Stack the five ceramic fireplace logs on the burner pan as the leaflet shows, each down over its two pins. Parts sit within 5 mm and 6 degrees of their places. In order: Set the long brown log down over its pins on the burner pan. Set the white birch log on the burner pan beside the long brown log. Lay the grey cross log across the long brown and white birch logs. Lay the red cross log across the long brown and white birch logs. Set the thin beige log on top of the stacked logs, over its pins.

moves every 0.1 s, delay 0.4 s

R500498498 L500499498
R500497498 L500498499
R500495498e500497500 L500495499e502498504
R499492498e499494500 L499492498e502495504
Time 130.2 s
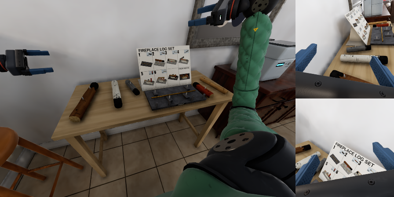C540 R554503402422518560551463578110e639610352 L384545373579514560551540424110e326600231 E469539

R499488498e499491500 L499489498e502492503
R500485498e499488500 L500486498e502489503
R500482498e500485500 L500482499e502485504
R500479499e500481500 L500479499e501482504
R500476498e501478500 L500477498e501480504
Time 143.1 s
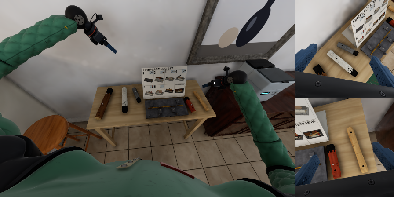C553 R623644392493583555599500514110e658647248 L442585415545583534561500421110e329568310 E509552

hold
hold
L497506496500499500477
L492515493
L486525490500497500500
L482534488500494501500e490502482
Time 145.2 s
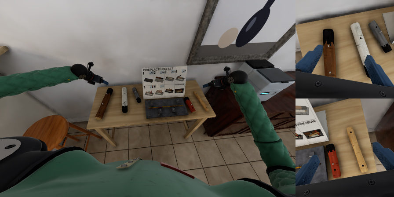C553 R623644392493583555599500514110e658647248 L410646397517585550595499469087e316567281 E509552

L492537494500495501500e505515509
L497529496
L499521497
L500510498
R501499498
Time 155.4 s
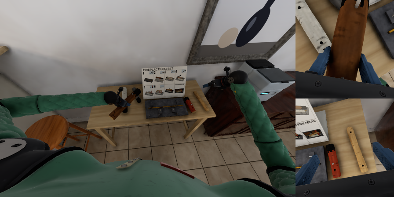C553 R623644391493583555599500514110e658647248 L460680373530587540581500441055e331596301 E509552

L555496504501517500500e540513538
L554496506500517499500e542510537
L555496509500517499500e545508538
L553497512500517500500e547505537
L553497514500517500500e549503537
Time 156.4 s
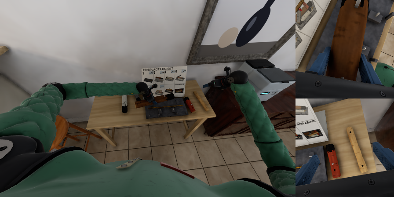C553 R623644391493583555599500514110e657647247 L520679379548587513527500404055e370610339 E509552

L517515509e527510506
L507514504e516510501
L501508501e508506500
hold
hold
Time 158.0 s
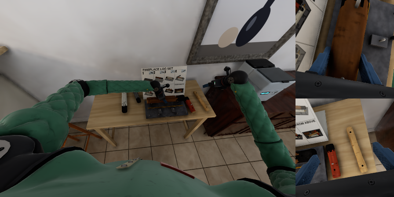C553 R623644391492583555599500514110e657647247 L542690390550586505511500401055e396615351 E509552

L499505499
L499502499
L498500499
hold
hold
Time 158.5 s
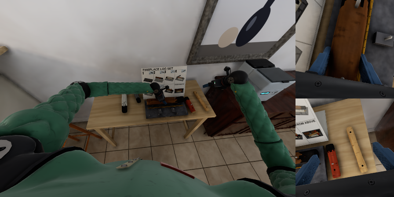C553 R623644391492583555599500514110e657647247 L542696390550586505511500401055e397617350 E509552

L499500499500500500516
hold
hold
hold
L499493499
L499483499
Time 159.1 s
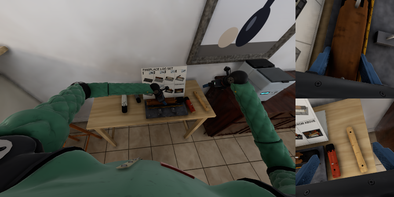C553 R623644391492583556599500514110e657647247 L542697390551586506511500401055e397618349 E509552

L498472499
L497463499
L487461500500498500500e488481505
L470469502500493501500
L460480504500488501500
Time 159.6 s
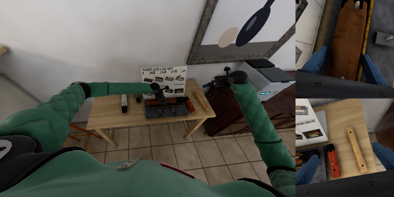C553 R623644391492583555599500514110e657647247 L542694390551586505511500401071e396617350 E509552

L460490504500484501500
L464496503500482501510
L466498504500482501500
L466498504499482501500
L466498504499482500500e481500487
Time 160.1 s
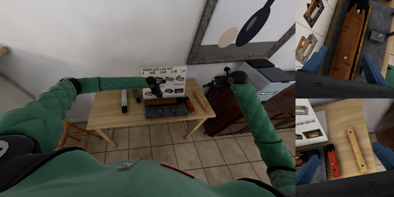C553 R622645391492583556599500514110e657647247 L531679391549587511521500402071e385609349 E509552

L465497504500481501500e481499488
L464497503500481501500
L466498503499482501500
L465497504499482501500
L466498503500483501500
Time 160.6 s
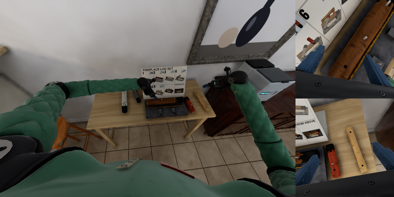C553 R623645391492583556599500514110e657647247 L513678394542587525552500414081e372610340 E509552

L465498503500482501500
L466498503499482500500e487497490
L465498502499482500500
L465497503499482501500
L465497502499482501500
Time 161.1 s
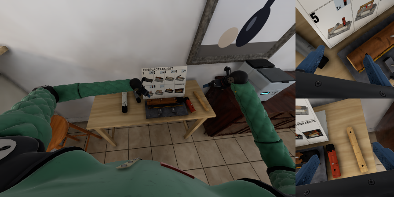C553 R623644391492583556599500514110e657647247 L495676396529588536578500437081e361610332 E509552

L465498502499482501500
L465498502499481500500
L465498502499481500500e491496492
L464499502499482501500
L465501502499483501500
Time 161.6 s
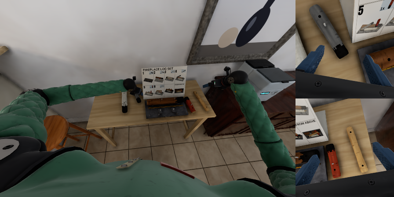C553 R623644391492583556599500514110e657647247 L476676397515589542594500466081e353608325 E509552

L462504501499482500500
L464509501500485500500
L468518501500489500500
L479521501500494500500
L489520500e502504500
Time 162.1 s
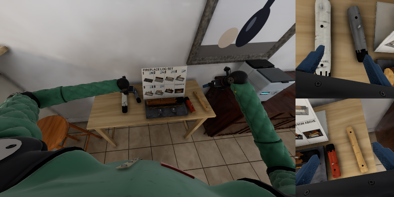C553 R623644391493583556599500514110e658647247 L457676399500590543600500500081e346606318 E509552

L495514500
hold
hold
hold
hold
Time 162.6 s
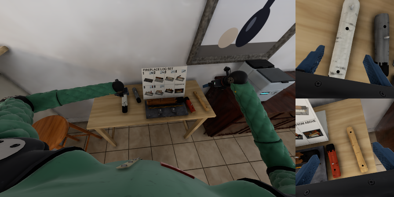C553 R623644391493583556599500514110e658647248 L444685399493591542599500517081e342606313 E509552

hold
L500499499
L499499499
hold
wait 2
L500506501
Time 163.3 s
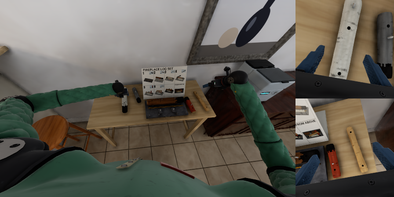C553 R623644391493583555599500514110e658647248 L443687399493590542599500517081e342607312 E509552

L500515503
L500523503
L501527503
L501526501
L500523500
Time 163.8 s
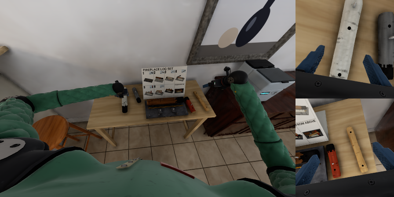C553 R623644391493583556599500514110e658647248 L443689400493591542599500517081e342607312 E509552

L500516499
L500511498
hold
hold
L500498500500500500460
